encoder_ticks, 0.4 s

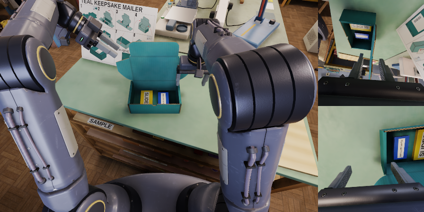R joints -59 40 -63 87 16 68 -2, 492 -129 118, 8 0 -100, 2 100 0, 95. L joints -18 36 -41 59 47 100 -102, 546 165 230, -1 -71 -70, 100 1 -3, 37. Torso joints 453. Base. Head 0 54. Camera 46 1 577, 58 0 -81, 0 -100 0
1380,2501,1333,3043,2227,2826,2030,95,1840,2452,1582,2715,2579,3185,890,37,453,0,0,2048,2048,2667

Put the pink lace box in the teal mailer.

1468,2440,1299,3051,2198,2786,1942,110,1840,2453,1582,2715,2579,3184,889,37,453,0,0,2048,2048,2667
